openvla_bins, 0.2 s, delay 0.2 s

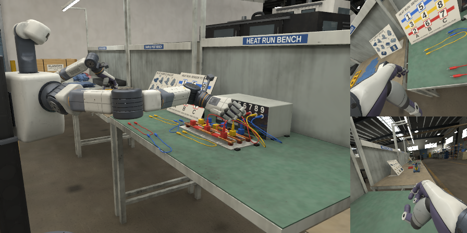R 254 2 1040, 78 59 19, 30 -9 -95, 6, tips 18 32 107, 18 62 108, 6 43 74, -10 40 66, -21 39 60. L -401 -148 1682, 0 97 23, -60 19 -78, 96, tips 15 12 123, 21 -106 124, 4 -106 125, -13 -107 122, -28 -104 102. Base. Camera 1252, 0 -97 -23

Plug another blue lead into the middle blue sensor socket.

92 122 156 124 91 131 16 128 128 128 128 128 128 128 128 128 128 128 128 128 128 128 128 128 128 128 128 128 255 128 128 128 128 128 128 128 128 128 128 128 128 128 128 128 128 128 128
